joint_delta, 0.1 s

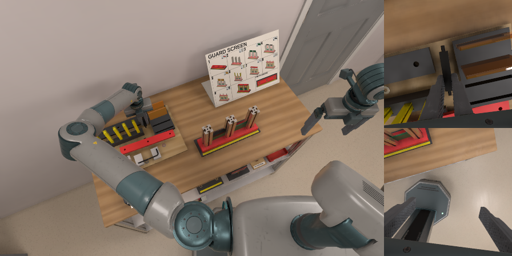R joints 108 47 -74 136 -60 100 -87, 380 -203 379, 0 0 -100, 0 -100 0, 128. L joints 95 60 -121 85 -85 63 42, 604 512 49, 0 0 -100, 32 -95 0, 15. Torso joints 790. Base. Camera 24 229 1084, 46 3 -89, 1 -100 -3

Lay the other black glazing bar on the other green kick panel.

L509503502505500509501485 B500500500
